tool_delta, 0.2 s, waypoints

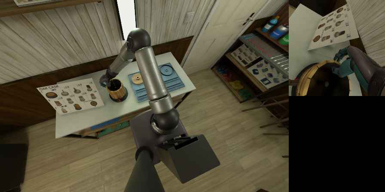R -334 745 460, -1 100 2, -100 -1 8, 24, tips 15 28 124, 24 66 125, 7 66 125, -10 41 66, -22 39 59. Base. Camera 918, 0 90 43, 100 0 0

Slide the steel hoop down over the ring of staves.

R500501471t499499500m500500500r500500500l501500500
